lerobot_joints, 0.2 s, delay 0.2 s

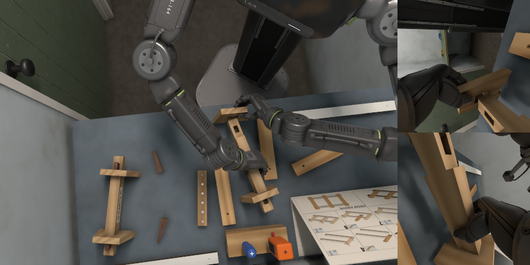R joints 62 3 -97 69 105 -43 -110, 433 170 94, 34 41 -84, -83 55 -7, 24, tips 13 18 104, 18 56 105, 4 55 105, -11 53 102, -23 51 91. L joints 42 57 -85 126 90 -37 -119, 295 47 137, 42 -58 -70, 85 51 8, 12, tips 12 -24 105, 19 -49 105, 3 -48 105, -10 -47 102, -24 -45 92. Torso joints 841. Base. Camera 538 37 1062, -13 -7 -99, -50 87 0
{"right_j1.pos": 62.1, "right_j2.pos": 3.4, "right_j3.pos": -96.7, "right_j4.pos": 68.9, "right_j5.pos": 105.2, "right_j6.pos": -42.8, "right_j7.pos": -110.1, "right_grip.pos": 30, "right_thumb_x.pos": 13.0, "right_thumb_y.pos": 18.5, "right_thumb_z.pos": 104.5, "right_index_x.pos": 17.7, "right_index_y.pos": 55.7, "right_index_z.pos": 105.4, "right_middle_x.pos": 3.9, "right_middle_y.pos": 54.6, "right_middle_z.pos": 105.3, "right_ring_x.pos": -10.5, "right_ring_y.pos": 53.0, "right_ring_z.pos": 102.2, "right_little_x.pos": -23.1, "right_little_y.pos": 51.4, "right_little_z.pos": 91.4, "left_j1.pos": 41.9, "left_j2.pos": 56.7, "left_j3.pos": -84.7, "left_j4.pos": 125.9, "left_j5.pos": 89.5, "left_j6.pos": -36.8, "left_j7.pos": -118.9, "left_grip.pos": 15, "left_thumb_x.pos": 12.4, "left_thumb_y.pos": -23.9, "left_thumb_z.pos": 104.6, "left_index_x.pos": 19.3, "left_index_y.pos": -49.2, "left_index_z.pos": 105.0, "left_middle_x.pos": 3.0, "left_middle_y.pos": -48.0, "left_middle_z.pos": 105.3, "left_ring_x.pos": -9.9, "left_ring_y.pos": -47.3, "left_ring_z.pos": 102.4, "left_little_x.pos": -23.6, "left_little_y.pos": -45.3, "left_little_z.pos": 91.9, "t1.pos": 840.8, "forward.pos": 0.0, "left.pos": 0.0, "turn_left.pos": 0.0}

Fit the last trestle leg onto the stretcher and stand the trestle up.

{"right_j1.pos": 62.2, "right_j2.pos": 3.5, "right_j3.pos": -96.7, "right_j4.pos": 69.3, "right_j5.pos": 105.1, "right_j6.pos": -42.7, "right_j7.pos": -109.9, "right_grip.pos": 11, "right_thumb_x.pos": 13.1, "right_thumb_y.pos": 53.5, "right_thumb_z.pos": 90.4, "right_index_x.pos": 16.7, "right_index_y.pos": 36.8, "right_index_z.pos": 98.2, "right_middle_x.pos": 3.6, "right_middle_y.pos": 45.9, "right_middle_z.pos": 101.6, "right_ring_x.pos": -9.8, "right_ring_y.pos": 46.3, "right_ring_z.pos": 99.4, "right_little_x.pos": -22.8, "right_little_y.pos": 50.5, "right_little_z.pos": 91.7, "left_j1.pos": 42.4, "left_j2.pos": 56.6, "left_j3.pos": -84.0, "left_j4.pos": 124.6, "left_j5.pos": 91.8, "left_j6.pos": -37.6, "left_j7.pos": -120.8, "left_grip.pos": 0, "left_thumb_x.pos": 12.4, "left_thumb_y.pos": -54.9, "left_thumb_z.pos": 90.6, "left_index_x.pos": 16.9, "left_index_y.pos": -34.8, "left_index_z.pos": 98.4, "left_middle_x.pos": 4.0, "left_middle_y.pos": -35.9, "left_middle_z.pos": 99.1, "left_ring_x.pos": -9.8, "left_ring_y.pos": -42.8, "left_ring_z.pos": 100.3, "left_little_x.pos": -23.6, "left_little_y.pos": -45.3, "left_little_z.pos": 91.9, "t1.pos": 840.9, "forward.pos": 0.0, "left.pos": -0.2, "turn_left.pos": 0.0}
